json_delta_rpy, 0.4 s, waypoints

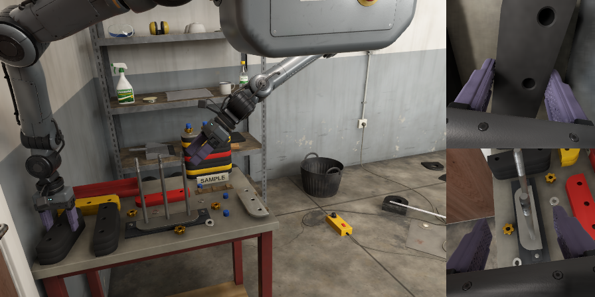R 295 208 227, -1 76 -65, 100 1 0, 76. L 300 615 55, 0 0 -100, 17 99 0, 61. Base. Camera -571 305 573, 91 -20 -36, -24 -97 -5

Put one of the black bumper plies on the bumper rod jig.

{"right": {"position": {"x": 0.3, "y": -0.1, "z": 0.1}, "rotation": {"roll": 0.0, "pitch": 0.1, "yaw": -0.1}}, "left": {"position": {"x": -0.1, "y": 0.1, "z": 2.6}, "rotation": {"roll": 0.1, "pitch": 0.0, "yaw": 0.0}, "grip": 0.46}}
